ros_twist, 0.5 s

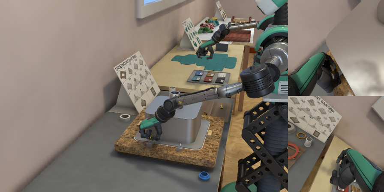R 416 -430 983, 1 1 -100, 100 -10 0, 13, tips 17 27 107, 17 67 108, 6 43 74, -10 40 66, -21 39 59. L 509 429 833, 0 -1 -100, -99 13 0, 2, tips 17 -34 106, 18 -58 108, 6 -43 68, -10 -41 60, -22 -40 55. Base. Camera 144 1618 1513, 29 -89 -36, -95 -31 0

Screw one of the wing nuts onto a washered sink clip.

right_twist: {linear: {x: 0.000, y: 0.000, z: 0.000}, angular: {x: 0.00, y: 0.00, z: 0.00}}
right_gripper: {position: 0.014}
right_thumb: {thumb_x: 0.000, thumb_y: 0.000, thumb_z: 0.000}
right_index: {index_x: 0.000, index_y: 0.000, index_z: 0.000}
right_middle: {middle_x: 0.000, middle_y: 0.000, middle_z: 0.000}
right_ring: {ring_x: 0.000, ring_y: 0.000, ring_z: 0.000}
right_little: {little_x: 0.000, little_y: 0.000, little_z: 0.000}
left_twist: {linear: {x: 0.000, y: 0.000, z: -0.009}, angular: {x: 0.00, y: 0.00, z: 0.00}}
left_gripper: {position: 0.000}
left_thumb: {thumb_x: 0.000, thumb_y: 0.000, thumb_z: 0.000}
left_index: {index_x: 0.000, index_y: 0.000, index_z: 0.000}
left_middle: {middle_x: 0.000, middle_y: 0.000, middle_z: 0.000}
left_ring: {ring_x: 0.000, ring_y: 0.000, ring_z: 0.000}
left_little: {little_x: 0.000, little_y: 0.000, little_z: 0.000}
cmd_vel: {linear: {x: 0.000, y: 0.000}, angular: {z: 0.000}}
